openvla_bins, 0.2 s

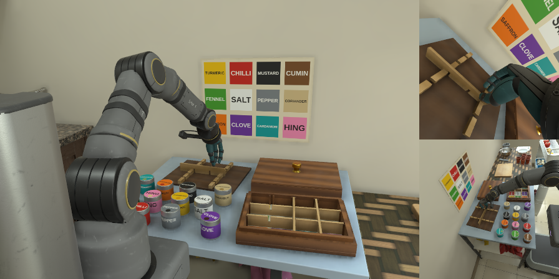R 19 75 1140, 5 94 35, 39 -34 86, 14, tips 13 26 104, 17 52 105, 3 53 105. Base. Camera 478, -3 -95 -30

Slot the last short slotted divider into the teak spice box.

129 138 131 128 128 128 44 128 128 128 128 128 128 128 128 128 128 128 128
